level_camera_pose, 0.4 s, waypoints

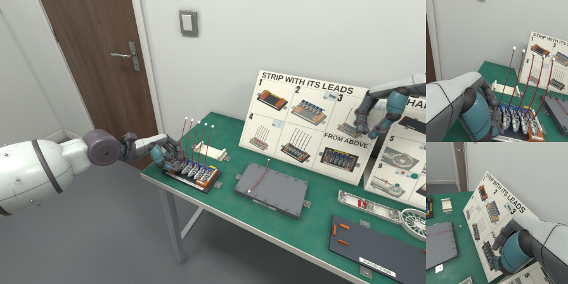R 438 329 480, -22 95 -22, -22 17 96, 15, tips 21 40 153, 30 75 154, 6 75 154. L -111 490 514, 70 70 -11, -16 0 -99, 3, tips 24 -41 133, 27 -75 135, 9 -54 88. Base. Camera 526, 0 61 79, 100 0 0
R610582370478595478478517596015t500500500i500500500m500500500 L472622378570570489484500401003t500500500i500500500m500500500 B500500500

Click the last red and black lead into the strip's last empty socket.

R609582370478595478478517596014i500501500 L469619379570570489484500401004t500502500i500499500m500500505
